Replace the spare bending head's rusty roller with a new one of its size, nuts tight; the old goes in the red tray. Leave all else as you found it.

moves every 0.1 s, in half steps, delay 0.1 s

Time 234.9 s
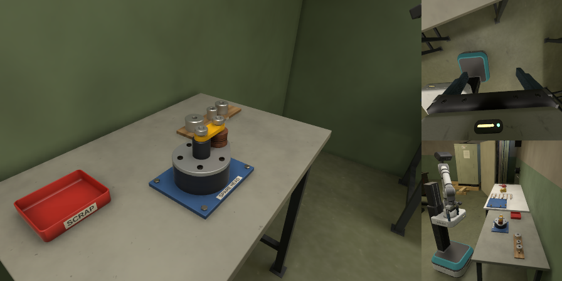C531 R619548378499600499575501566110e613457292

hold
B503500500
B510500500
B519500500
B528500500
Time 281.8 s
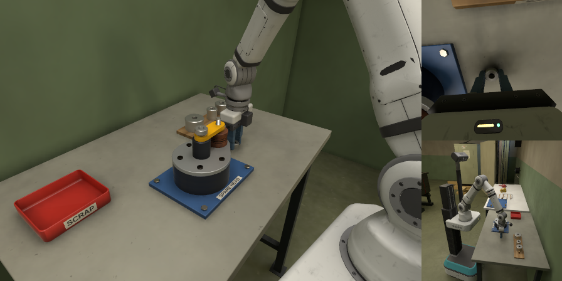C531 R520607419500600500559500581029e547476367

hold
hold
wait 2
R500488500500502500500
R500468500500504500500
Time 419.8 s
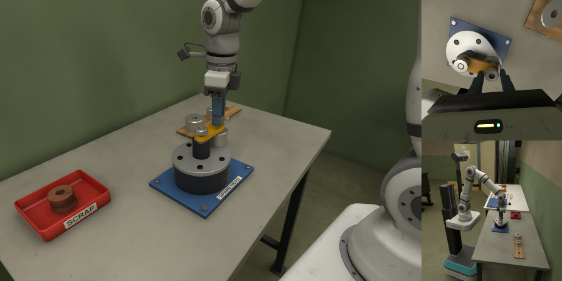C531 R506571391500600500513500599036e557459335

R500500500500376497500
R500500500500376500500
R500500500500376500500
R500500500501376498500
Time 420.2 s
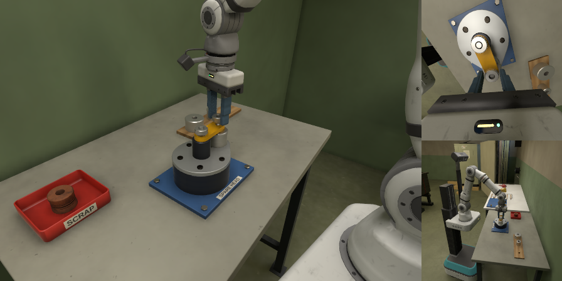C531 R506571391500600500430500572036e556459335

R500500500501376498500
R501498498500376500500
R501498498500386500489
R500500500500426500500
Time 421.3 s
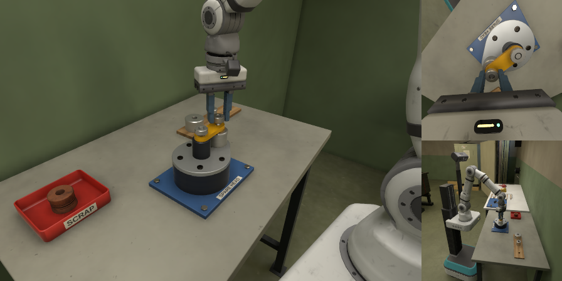C531 R506571391500600500405500469029e557459335

R500500500500598500500
R500500500500620500500
R500500500499620502500
R500500500499622502500
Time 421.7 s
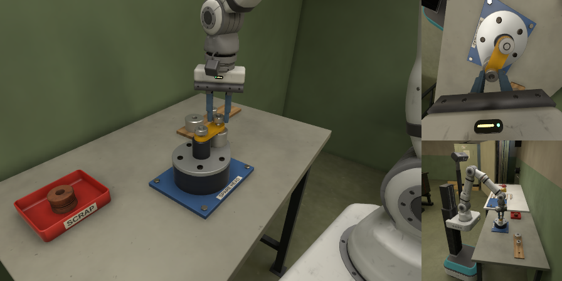C531 R506571391500600500403500524029e556459335

R502500501500622503500
R502500501502622501500
R503500500500622500500
R503500500500622500500
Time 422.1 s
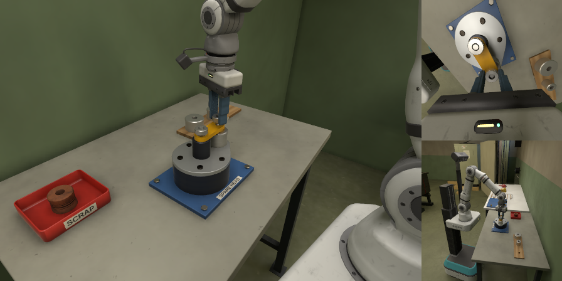C531 R506572391500600500456500590029e556459335

R503500500499622502500
R503500500499622502500
R501500498500622500500
R502500497500622500500
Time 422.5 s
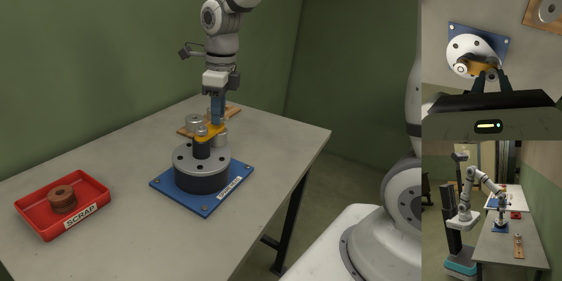C531 R506572392500600500542500591029e556459335

R502500497499622502500
R502500497499622502500
R501500496499616502500
R501500496499590502500
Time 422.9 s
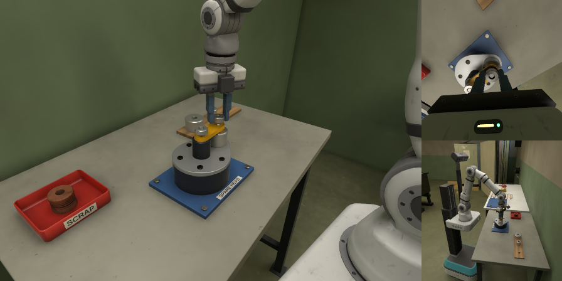C531 R506572392500600500597500525029e556459335

R500500497499560502500
R500500497499544502500
R500500497500540500500
R500500497500540500500
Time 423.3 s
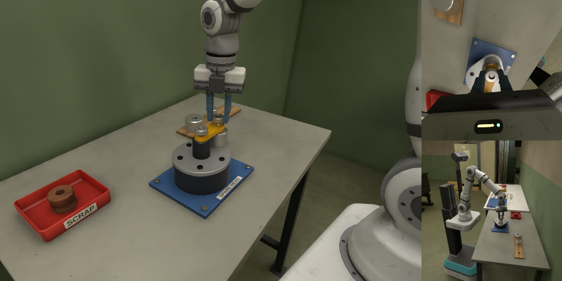C531 R506572392500600500597500475029e556459335

R500500497499546502500
R500500497499572502500
R500500497500602503500
R500500497500618503500
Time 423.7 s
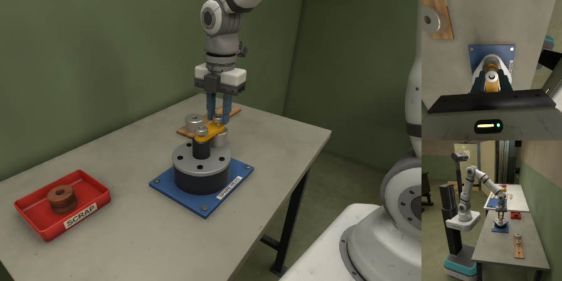C531 R506572392501600500580500440029e556459335

R500500497500622503500
R500500497500622503500
R498500499500614503510
R498500499500582500507
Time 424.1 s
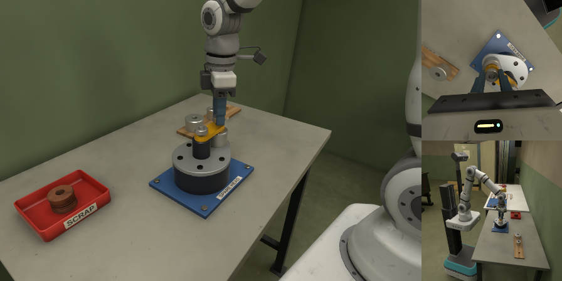C531 R506572391500600500506500400029e556459335

R498500499500538500500
R500500500500468500500
R500500500500410500500
R500500500500382500500
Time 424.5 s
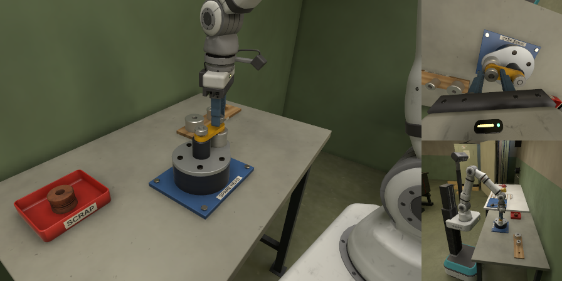C531 R506572391500600500480500402036e556459335

R500500500500376500500
R500498500501376498500
R500498500501376498500
R500500500501376498500
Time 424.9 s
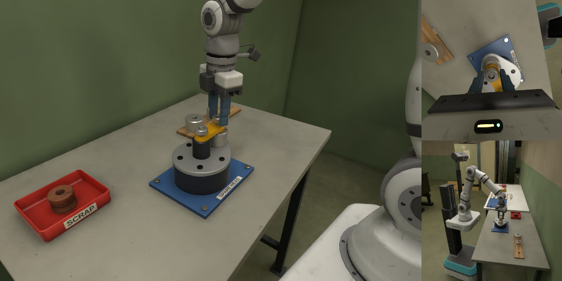C531 R506572391500600500562500421036e556459335

R500500500498376499500
R500500500498376499500
R500500500501376498500
R501500498501376498500
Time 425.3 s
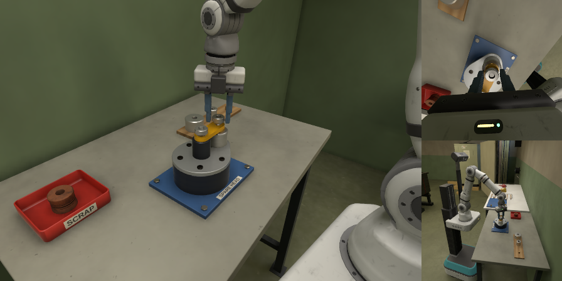C531 R506572391500600500600500499036e556459335

R501498498501376498500
R500500500500378497500
R500500500500378497500
R500500500498376499500
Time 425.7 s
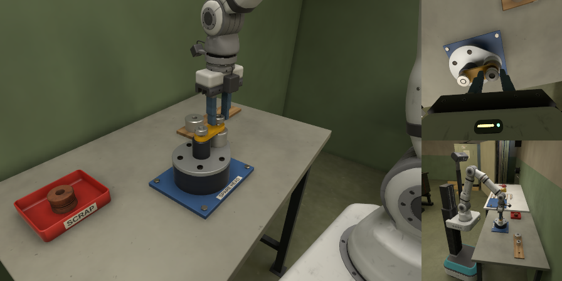C531 R506572391500600500563500577036e556459335

R500500500500376500500
R502500501500376500500
R500500500501376498500
R500498500501376498500
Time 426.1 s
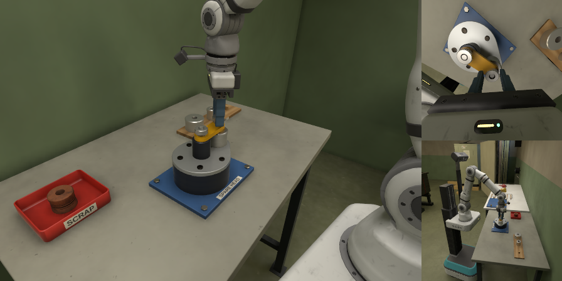C531 R506572391500600500479500598036e556459335

R500500500501376498500
R500500500501376498500
R500500500500376500500
R500498500498376499500
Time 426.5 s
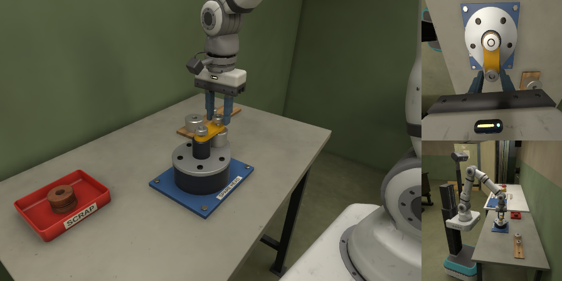C531 R506572391500600500411500545036e556459335

R500498500501384498489
R500500500501426498500
R501500498500472500500
R500500500
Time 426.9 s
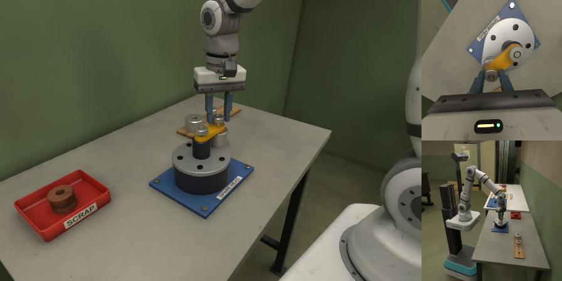C531 R506572391500600500404501471030e556459335

hold
R500500500500500500495
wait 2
R500500500500550500500
R500500500499598502500
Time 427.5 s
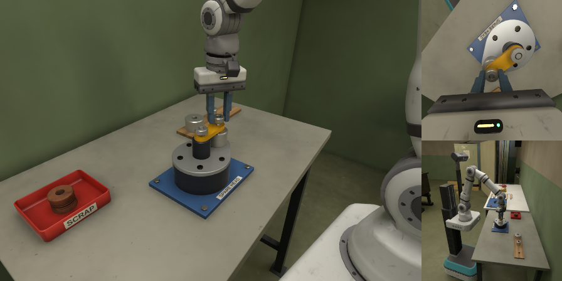C531 R506572391500600500404500472029e556459335

R500500500499620502500
R500500500500622503500
R500500500502622501500
R500500500500622503500
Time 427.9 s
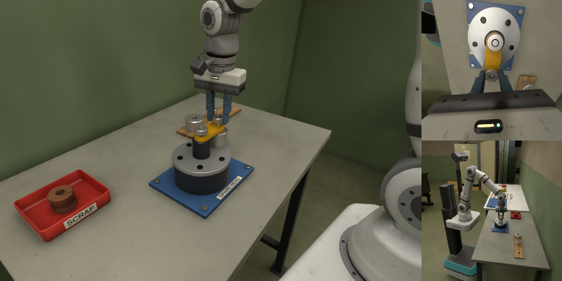C531 R506572391500600500416500554029e556459335

R500500500499622502500
R501500498499622502500
R501500498500622500500
R501500498500622500500
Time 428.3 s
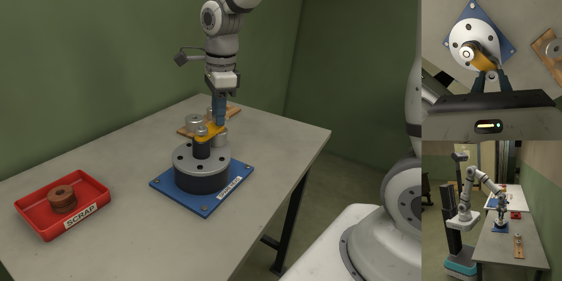C531 R506572391500600500488500599029e556459335

R501500498499622502500
R501500498500622503500
R501500498500622503500
R501500498499622502500
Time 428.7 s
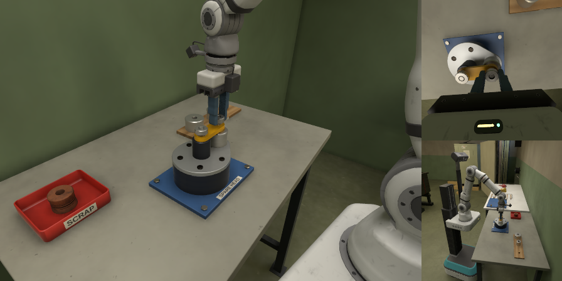C531 R506572392500600501569500572029e556459335

R501500498499622502500
R501500498499622502500
R500500497499622502500
R500500497499622502500
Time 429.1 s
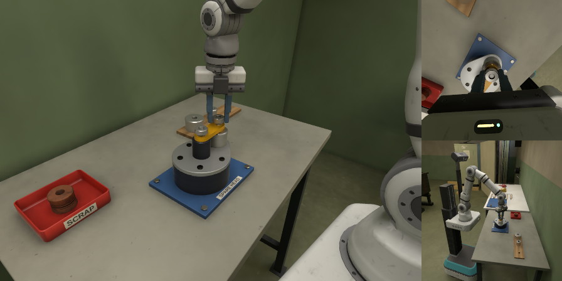C531 R506572392500600501600500492029e556459335

R500500497500622503500
R500500497500622503500
R500500497500622503500
R500500497500622503500
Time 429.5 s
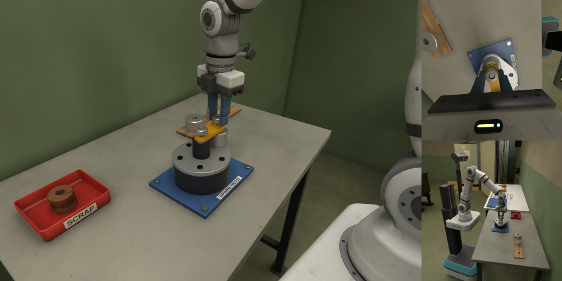C531 R506572391501600500558500418029e556460335

R500500497500622503500
R498500499500614503510
R498500499500582503507
hold
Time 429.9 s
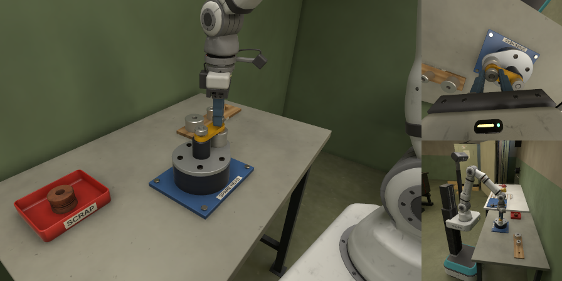C531 R506572391500600500478500402035e556460335

R500500500500468500500
R500500500500412500500
R500500500501382498500
R500498500501376498500
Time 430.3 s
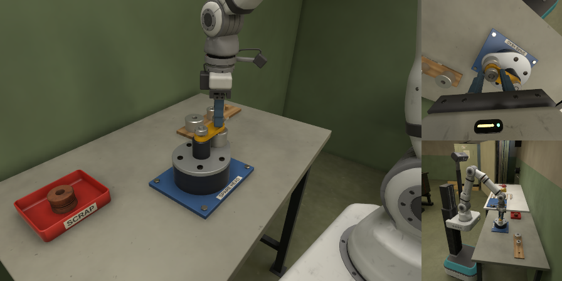C531 R506572391500600500510500401036e556460335

R500498500500376497500
R500500500498376499500
R500500500498376499500
R500500500500376500500
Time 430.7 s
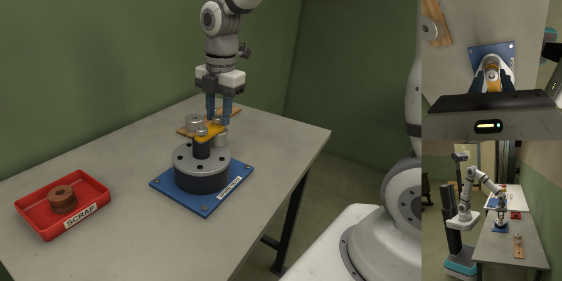C531 R506572391500600500584500446036e556460335

R500500500501376498500
R501500498501376498500
R500500500501376498500
R500500500498376499500
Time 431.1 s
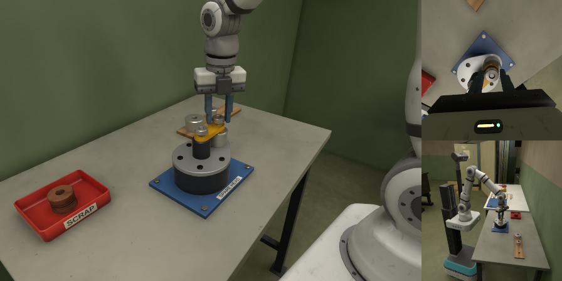C531 R506572391500600500595500532036e556459335

R502500501500376497500
R500500500501378498500
R500498500500376500500
R500498500500376500500
